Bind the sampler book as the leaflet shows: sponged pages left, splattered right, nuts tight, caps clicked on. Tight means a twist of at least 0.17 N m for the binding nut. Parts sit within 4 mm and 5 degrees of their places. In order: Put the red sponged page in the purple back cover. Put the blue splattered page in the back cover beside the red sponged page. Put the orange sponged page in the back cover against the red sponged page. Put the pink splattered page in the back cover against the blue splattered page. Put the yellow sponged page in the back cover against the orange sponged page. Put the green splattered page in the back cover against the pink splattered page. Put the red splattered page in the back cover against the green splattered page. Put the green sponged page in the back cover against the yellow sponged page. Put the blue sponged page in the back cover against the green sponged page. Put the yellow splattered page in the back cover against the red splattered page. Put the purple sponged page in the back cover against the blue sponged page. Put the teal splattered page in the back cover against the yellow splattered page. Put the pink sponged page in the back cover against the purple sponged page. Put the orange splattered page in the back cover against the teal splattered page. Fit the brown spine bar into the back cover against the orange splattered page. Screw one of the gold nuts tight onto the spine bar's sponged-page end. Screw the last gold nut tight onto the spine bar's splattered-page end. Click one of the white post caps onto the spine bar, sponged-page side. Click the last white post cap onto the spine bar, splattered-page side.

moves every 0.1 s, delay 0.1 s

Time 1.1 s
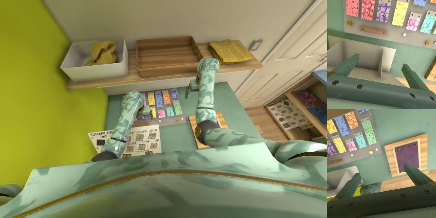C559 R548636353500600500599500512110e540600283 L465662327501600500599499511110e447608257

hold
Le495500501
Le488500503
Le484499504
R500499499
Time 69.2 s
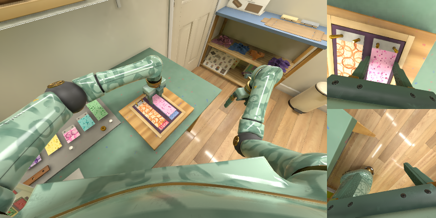C559 R602633336499600500599500511110e577604273 L489624339500600500570500571057e429564297

L500499500
L500498500
L500493499
L499486499
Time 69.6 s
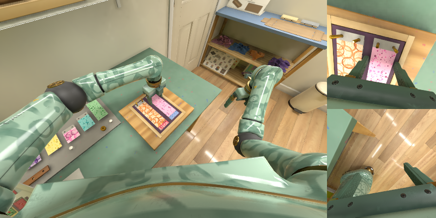C559 R602633336499600500599500511110e577604273 L489624339500600500570500571065e429564298

L494479499
L487476498
L474483495
L463492493
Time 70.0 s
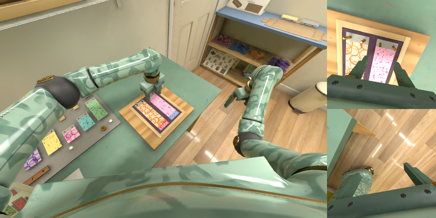C559 R602633336499600500599501511110e577604273 L487618338500600500570500571065e425559298

L453497493
L448499492
L447500491
L446499491e459501477
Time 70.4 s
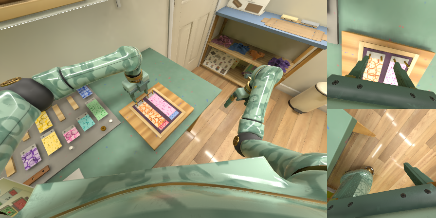C559 R602633336499600500599501511110e577604273 L470614336500600501570499571065e407558293

L446500491e462502475
L446501491
L446501492
L447502492
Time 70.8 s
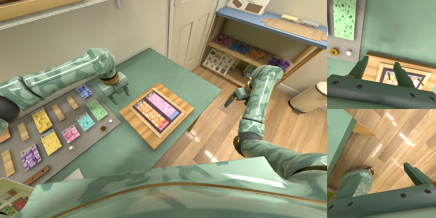C559 R602633336499600500599501511110e577604273 L444614332500600501570499571065e390558282

L448504492
L447506491
L447507491
L448508491
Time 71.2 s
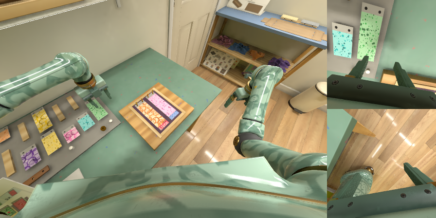C559 R602633336499600500599501511110e577604273 L420616329500600500570499571065e378556269

L448508492
L447508492
L447506492
L447504492500500501500
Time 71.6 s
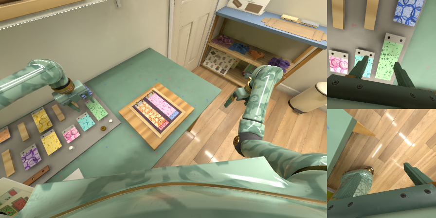C559 R602633336499600500599501511110e577604273 L397620325500600500570500571065e370555258

L448504492
L448503491
L447503491
L447502492
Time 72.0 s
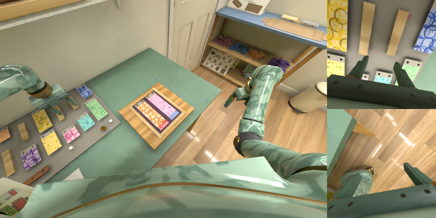C559 R602633336499600500599501511110e577604273 L374622322500600500570500571065e367553251

L448502492
L448503492
L451503492
L457502493
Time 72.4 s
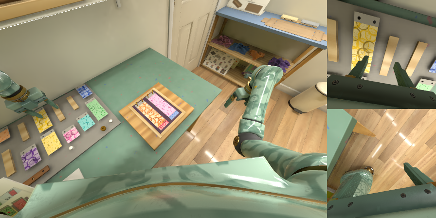C559 R602633336499600500599501511110e577604273 L351623319500600500570500571065e366553249

L470501496
L482500498
L492500499
hold
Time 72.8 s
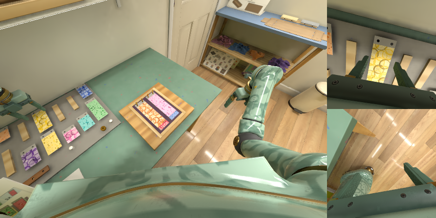C559 R602633336500600500599500511110e577604273 L336624316500600500570500571065e368554252

hold
hold
L501503500
L501506500
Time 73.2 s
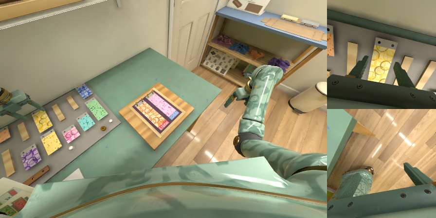C559 R602633336500600500599500511110e577604273 L336624316500600500570500571065e368554252

L500508500
L500509500
L501508500
L501507500
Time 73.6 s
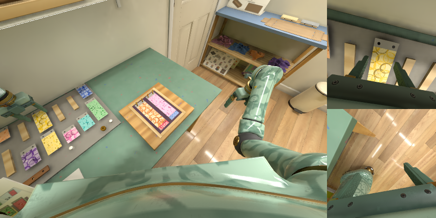C559 R602633336500600500599500511110e577604273 L336628317500600500570500571065e368556253

L500506500
L500505500
hold
hold
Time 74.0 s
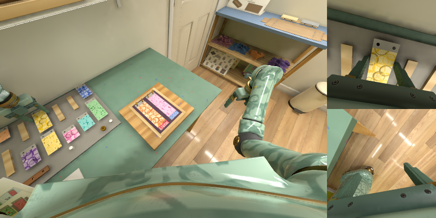C559 R602633336500600500599500511110e577604273 L336631317500600500570500571065e369557254

hold
L500500500500500500460
L500500500500500500460
L500500500500500500460
L500499499500500500490
L500496499500500500490
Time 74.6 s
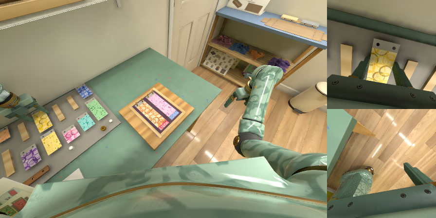C559 R602633336500600500599500511110e577604273 L336631317500600500570500571057e369557255

L500491499500500500490
L503483500
L509477501
L519478501
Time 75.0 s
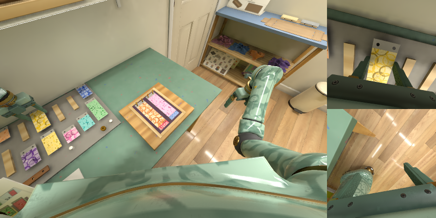C559 R602633336500600500599500511110e577604273 L337627317499600500570500571057e368556253

L531486502
L541492502
L548493502
L551492502
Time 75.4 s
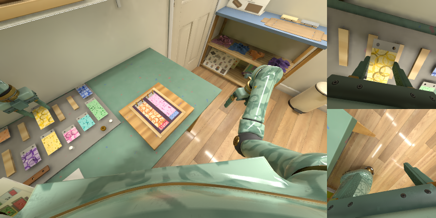C559 R602633336500600500599500511110e577604273 L349620318499600501570500571057e365552247

L552492503
L553493504
L553493503
L553493503
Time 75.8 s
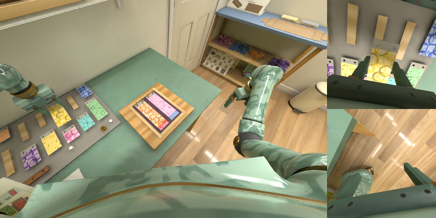C559 R602633336500600500599500511110e577604273 L368617319499600500570500571057e365551247

L553494503
L553496504
L553498503
L553498503e511503524
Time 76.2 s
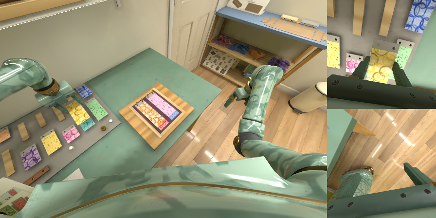C559 R602633336500600500599500511110e577604273 L394614320499600500570500571057e367553253

L552499503
L552500503
L553500503
L553499503
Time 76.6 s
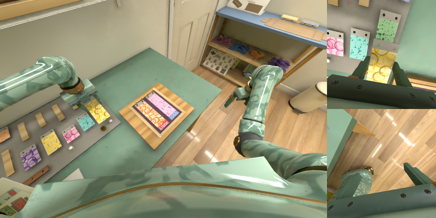C559 R602633336500600500599500512110e577604273 L418614321499600500570501571057e373555264

L552499504
L552500503
L552500503
L552501503
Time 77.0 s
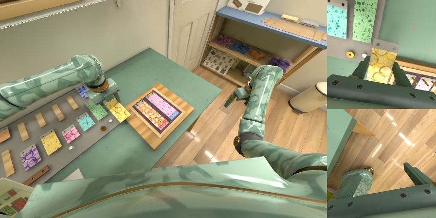C559 R602633336500600500599500511110e577604273 L441614323499600500570501571057e384557277

L552501503e535506525
L550501502e536507522
L546501502
L536501502
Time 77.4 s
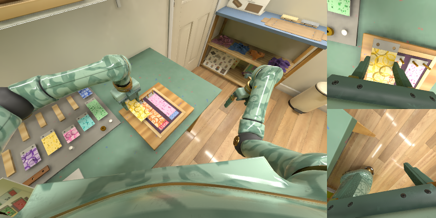C559 R602633336500600500599500511110e577604273 L463614324499600499570501571057e400559289

L524501501
L513500501
hold
hold
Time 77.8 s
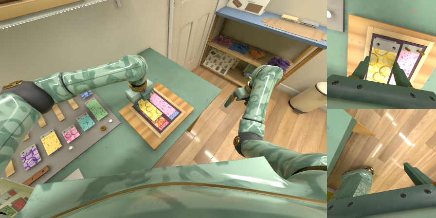C559 R602633336500600500599500511110e577604273 L475615325499600500570501571057e409560294

hold
hold
hold
L500502499
L500504499
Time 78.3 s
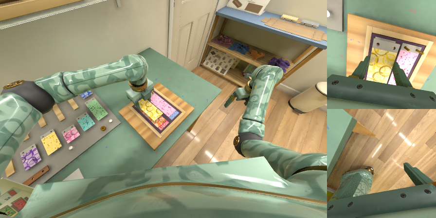C559 R602633336499600500599501511110e577604273 L475615325500600500570500571057e409560294

L500505499
L500506500
L500507500
L500507499
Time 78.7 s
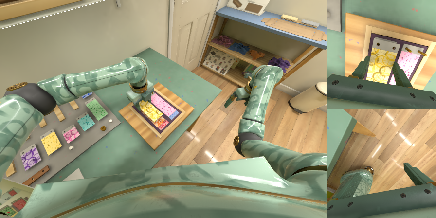C559 R602633336499600500599501511110e577604273 L475618325499600500570501571057e410561293

L500508499
L500510499
L499510500
L499508500
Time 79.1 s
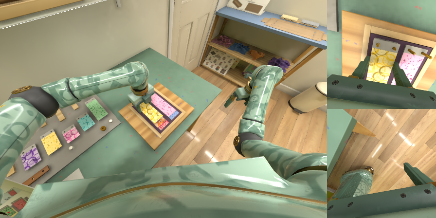C559 R602633336499600500599500511110e577604273 L475622325500600500570501571057e410564292

L500504500
hold
hold
hold
L500499499500500500510
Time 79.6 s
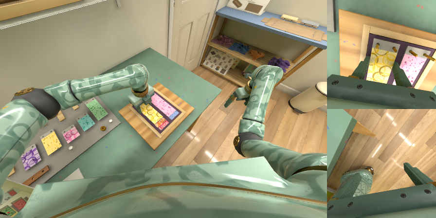C559 R602633336499600500599500511110e577604273 L475623325500600500570500571057e410565292

L500499499500500500508
hold
hold
L500496500
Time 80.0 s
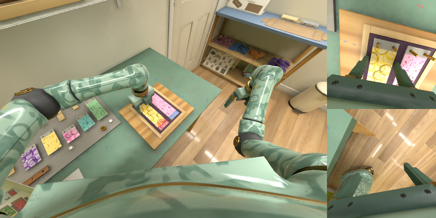C559 R602633336499600500599500511110e577604273 L475623325500600500570500571065e410565292

L500490500
L496483500
L490477500
L479480502
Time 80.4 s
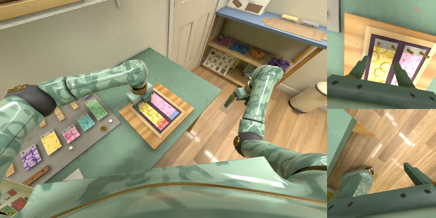C559 R602633336499600500599501511110e577604273 L474618325500600500570500571065e409562293

L466490504e475496489
L456496505e469501482
L449499505
L446499505
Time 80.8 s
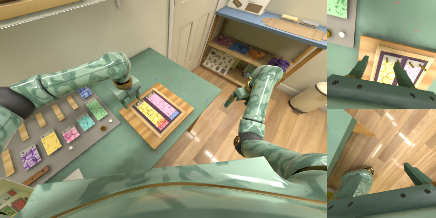C559 R602633336499600500599500512110e577604273 L458614327500600500570500571065e399559288

L444499505
L445501505
L446504506
L447508506
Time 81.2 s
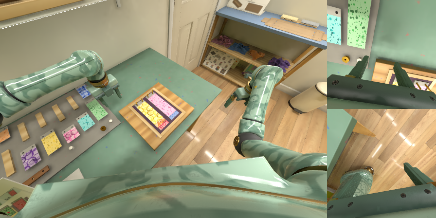C559 R602633336499600500599501511110e577604273 L434614330500600500570500571065e385558278

L446512506
L449515505
L454515504
L463513503
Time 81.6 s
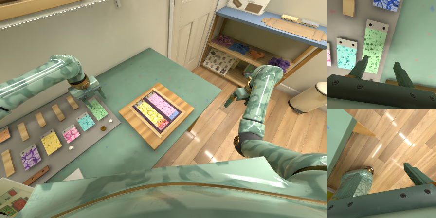C559 R602633336499600500599501511110e577604273 L411620332500600500570500571065e378558269

L476510502
L487505502
L495501501
hold
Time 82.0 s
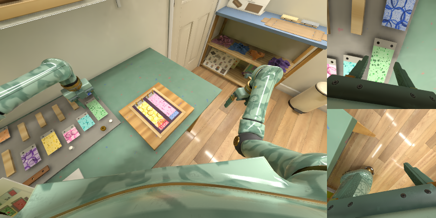C559 R602633336499600500599500511110e577604273 L401624333500600500570500571065e376559266

hold
hold
L501504499
L501509498
L501511498
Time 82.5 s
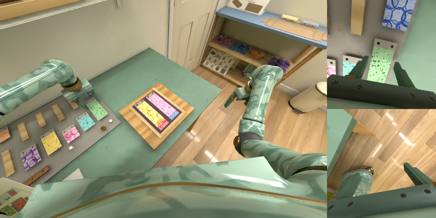C559 R602633336500600500599500511110e577604273 L402625333500600500570500571065e376560266

L501510499
L501508500
L500507500
L500504499
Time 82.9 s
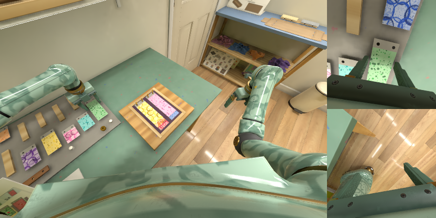C559 R602633336499600500599500511110e577604273 L402629333500600500570500571065e377562266

hold
hold
hold
L500499500500500500460
L500499500500500500460
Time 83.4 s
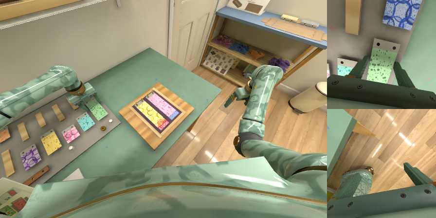C559 R602633336500600500599500511110e577604273 L402630333500600500570500571065e377562266

L500500500500500500460
L500500500500500500490
L500496499500500500490
L500489499500500500490
L500479500
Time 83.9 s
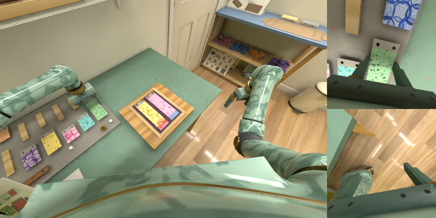C559 R602633336500600500599500511110e577604273 L402630333500600500570500571057e377562266

L501468500
L506467500
L511475500
L522486502
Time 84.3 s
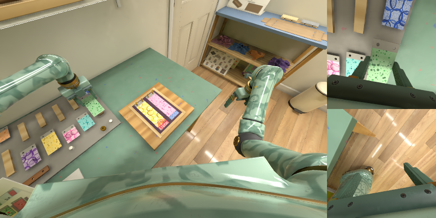C559 R602633336500600500599500511110e577604273 L403618333500600500570500571057e375557266

L536493503
L546496504
L551498504
L554499504
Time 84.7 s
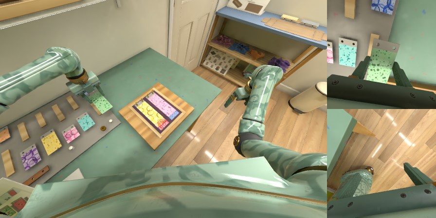C559 R602633336500600500599500511110e577604273 L417614334499600500570501571057e379556272

L555499504e527507524
L555499504
L556499505
L555499505501500499500
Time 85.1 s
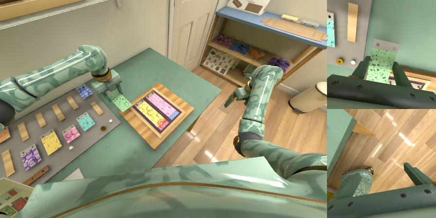C559 R602633336500600500599500511110e577604273 L441614336499600499570501571057e391558283

L554500504
L555500504
L555500505
L553501505
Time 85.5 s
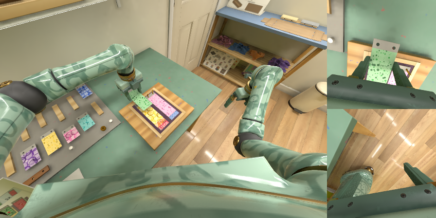C559 R602633336500600500599500511110e577604273 L465614338500600500570500571057e408558293

L550502504
L539502503e536504507
L526501502
L514500501
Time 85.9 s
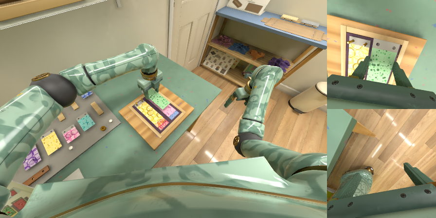C559 R602633336500600500599500511110e577604273 L486615340500600500570501571057e426559299

L505500500
hold
hold
hold
L499500498
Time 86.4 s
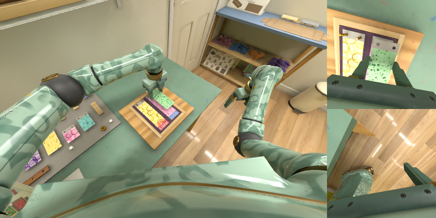C559 R602633336499600500599501511110e577604273 L490615340500600500570500571057e430559299

L497500496
L496501496
L497501496
L499502498
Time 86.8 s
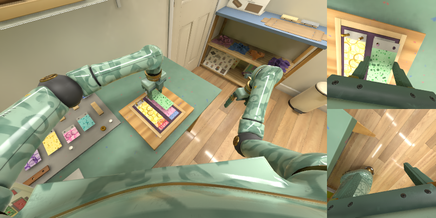C559 R602633336499600500599501511110e577604273 L489615339500600500570500571057e428560299

L500503499
L500505499
L500506499
L500507500
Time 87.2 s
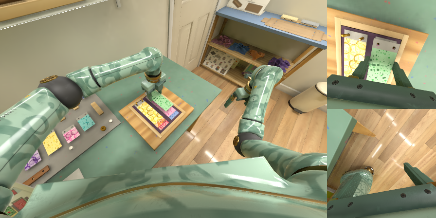C559 R602633336499600500599501511110e577604273 L489617339500600500570500571057e428560299

L499509500
L500510499
L500510499
L500508500
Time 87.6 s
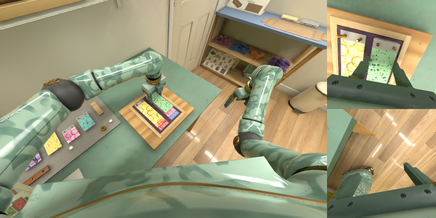C559 R602633336499600500599501511110e577604273 L489621339500600500570500571057e428563298

L500505500
hold
hold
hold
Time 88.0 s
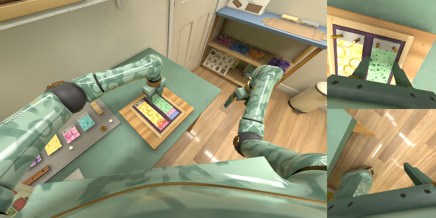C559 R602633336499600500599500511110e577604273 L489624339500600500570500571057e429564297

L499500499500500500510
L499500499500500500508
hold
L500499500
L500496500
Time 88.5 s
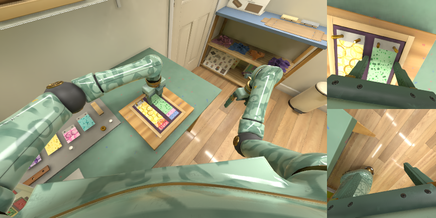C559 R602633336499600500599500511110e577604273 L489624339500600500570500571065e428564297

L500490500
L497483497
L491478494
L480480488
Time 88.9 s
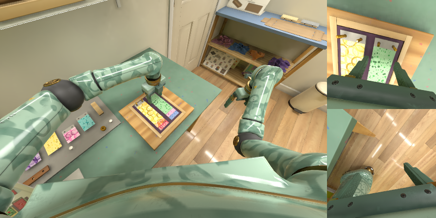C559 R602633336499600500599501511110e577604273 L488620338500600500570500571065e427562298

L468489482
L459496477
L455500474e453502481
L453501473e454503477
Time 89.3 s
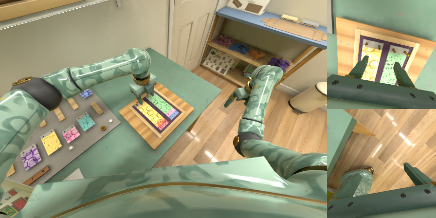C559 R602633336499600500599501511110e577604273 L476614331500600501570499571065e412559295

L453502473
L453502473
L454503472
L454504473
